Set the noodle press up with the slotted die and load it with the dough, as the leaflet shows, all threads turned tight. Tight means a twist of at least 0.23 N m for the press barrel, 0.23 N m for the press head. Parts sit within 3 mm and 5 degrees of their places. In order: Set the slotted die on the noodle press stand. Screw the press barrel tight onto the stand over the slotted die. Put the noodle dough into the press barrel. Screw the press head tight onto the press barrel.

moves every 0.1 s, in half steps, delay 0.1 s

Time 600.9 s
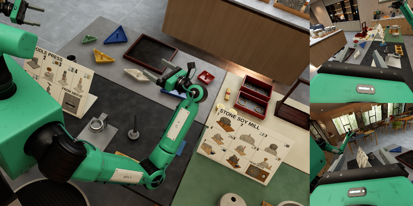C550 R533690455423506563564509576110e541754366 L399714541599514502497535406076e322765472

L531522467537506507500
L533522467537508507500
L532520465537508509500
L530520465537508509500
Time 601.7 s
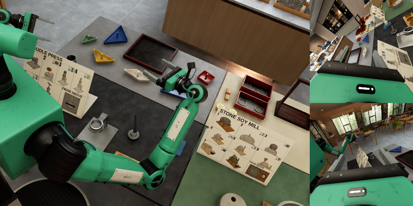C550 R533690455423506563564509576110e541754366 L412724528597524502482578440076e326771465

L531522467537510509500e514512488
L531522467537510509500
L531522467537512509500
L531522467535512509500
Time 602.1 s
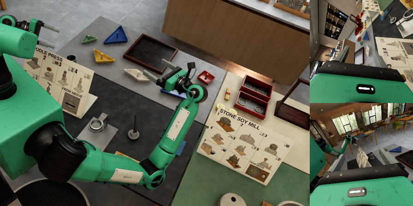C550 R533690455423506563564509576110e541754366 L420730521595531503472591469076e328774461

L531522467535512508500
L531522467537512507500
L530522465537514507500
L530522465535514509500
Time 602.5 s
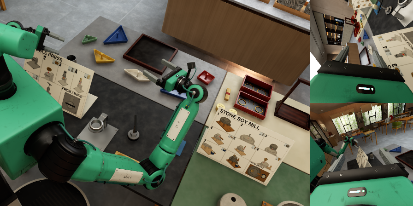C550 R533690455423506563564509576110e541754366 L426735515594535503466594493076e329775459

L529522468535514509500
L529522468535514509500
L529522468535516508500e506504500
L531520467535516508500e507504502
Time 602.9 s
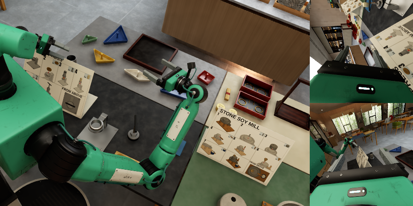C550 R533690455423506563564509576110e541754366 L432740508591540503460589521076e328775458

L531522467533516508500e505500505
L529522468534516510500e502498508
L529522468535516509500
L529522468535518508500
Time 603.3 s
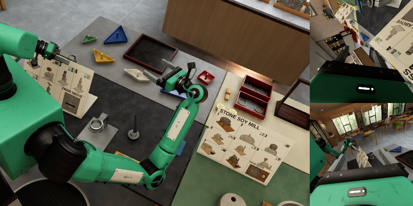C550 R533690455423506563564509576110e541754366 L439745502589545503459578547076e329776458

L531522467533518508500
L529522468534518510500
L529522468534518510500
L529522468533520508500
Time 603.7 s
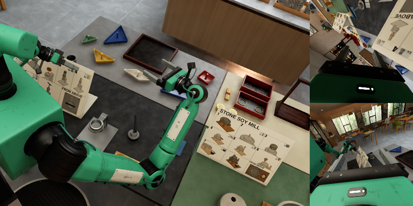C550 R533690455423506563564509576110e541754366 L446750495586550504462560570076e329775460

L529520468533520508500
L529522468532520510500
L529522468532520510500e521502519
L531522467531522509500
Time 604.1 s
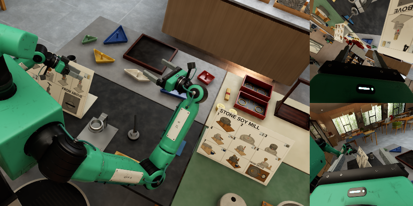C550 R533690455423506564564509576110e541754366 L453755489583555504470539587076e331774464

L531522467531522509500
L529522468531522509500
L529522468531522509500
L529520468531522509500
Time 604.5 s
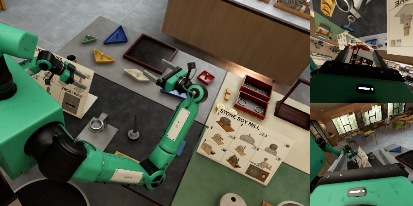C550 R533690455423506563564509576110e541754366 L459760483581559505483515597076e335775468

L529520468530524511500
L527520470527522510500
L516512481518514506500
L504504491
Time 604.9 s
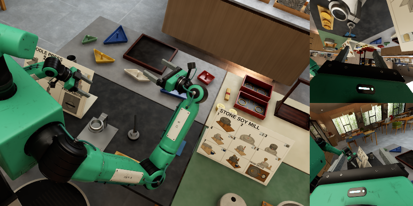C550 R533690455423506563564509576110e541754366 L466765476577563505499493600076e342775473

hold
hold
hold
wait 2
L498498499
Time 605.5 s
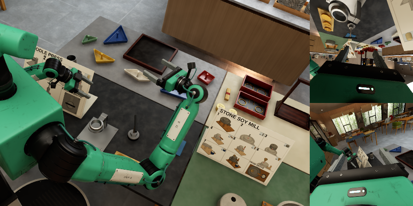C550 R533690455423506563564509576110e541754366 L466765476577564505499493600076e342775473

hold
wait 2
L511508487511510503500
L524518473525520508500
L531522467531526509500
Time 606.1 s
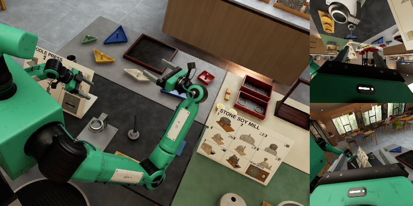C550 R533690455423506564564509576110e541754366 L467766474576565505504488599076e343775473

L531520467529526509500
L529520468527526510500
L529520468527526510500
L529522468527526510500
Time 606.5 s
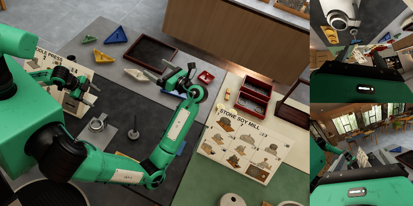C550 R533690455423506563564509576110e541754366 L475772467572569505526466590076e354775478

L529522468527526510500
L529520468527528510500e548500510
L527522470527528510500
L529522468527528510500
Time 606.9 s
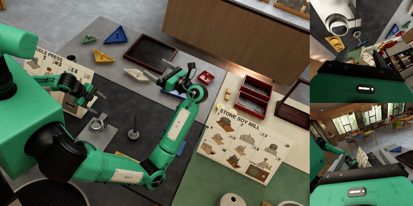C550 R533690455423506563564509576110e541754366 L481776461569572506543453577076e361775480

L529520470525528510500
L529520468525528510500
L527522470525528510500
L527522468523530511500
